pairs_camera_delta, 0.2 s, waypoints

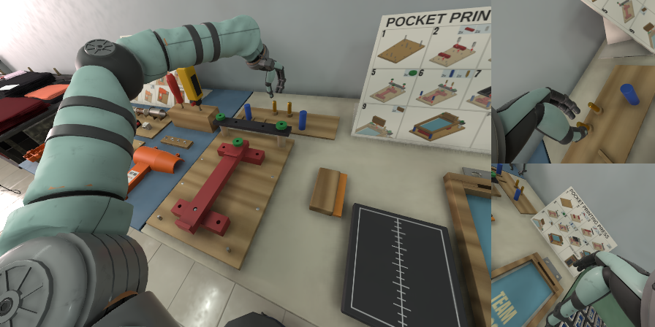R 481 -1 131, 16 67 72, 26 -73 63, 81, tips 13 -10 103, 18 89 104, 3 90 105. L 94 -228 593, 15 68 71, -68 60 -43, 23, tips 13 -21 104, 20 -57 105, 5 -57 105. Base. Head 36 35. Camera 1253, -15 -67 -72

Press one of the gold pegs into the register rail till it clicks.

R: rotation rx=+0.0 ry=-0.1 rz=+0.0 thumb thumb_x=+0 thumb_y=+0 thumb_z=+0 index index_x=+0 index_y=+0 index_z=+0 middle middle_x=+0 middle_y=+0 middle_z=+0 | L: position x=+2 y=-14 z=+34 rotation rx=-0.7 ry=-4.8 rz=-5.1 grip=-2 thumb thumb_x=+0 thumb_y=-1 thumb_z=+0 index index_x=+0 index_y=+0 index_z=+0 middle middle_x=+0 middle_y=+0 middle_z=+0 | base forward=+0 left=+0 turn_left=+0.0
